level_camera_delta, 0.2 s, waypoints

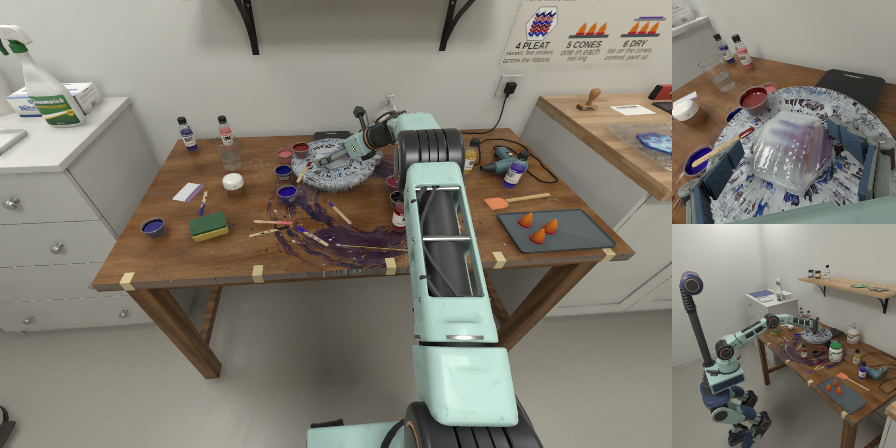R -15 528 855, -62 59 51, 63 -1 78, 128. Base. Head -4 45. Camera 615, 0 71 71, 100 0 0

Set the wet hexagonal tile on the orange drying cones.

R501505500500500500500 B500500500
